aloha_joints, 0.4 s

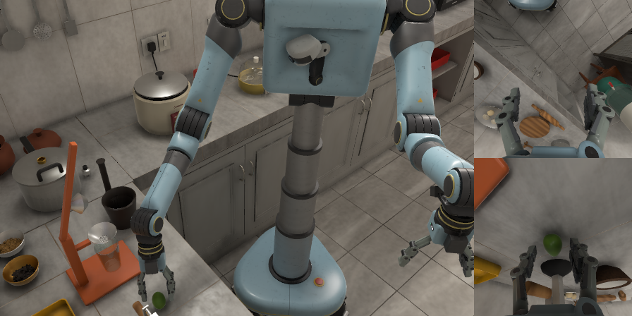R joints 27 18 45 28 -56 -32, 562 -403 35, 34 9 -94, -24 97 1, 60. L joints 53 0 62 0 -115 0, 614 241 333, 0 0 -100, 0 100 0, 104. Torso joints 640. Camera 1198 -108 1084, -76 -8 -64, -10 99 -1
[0.922, -0.001, 1.080, -0.002, -1.999, 0.000, 1.00, 0.480, 0.315, 0.777, 0.493, -0.979, -0.562, 0.58, 0.640]

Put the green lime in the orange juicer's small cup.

[0.921, -0.001, 1.081, -0.001, -2.000, 0.000, 1.00, 0.540, 0.297, 0.632, 0.496, -0.898, -0.613, 0.58, 0.640]
